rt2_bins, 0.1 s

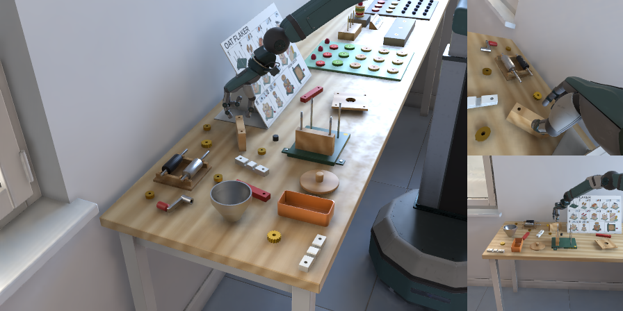R 562 -605 97, 14 7 -99, 44 -90 0, 22, tips 15 21 124, 15 72 125, 7 44 74. Base. Camera 1782 41 849, -73 -40 -54, -46 89 -5

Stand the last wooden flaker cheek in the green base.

0 127 128 120 126 131 132 198 128 128 128 128 128 128 128 128 128 128 128 128
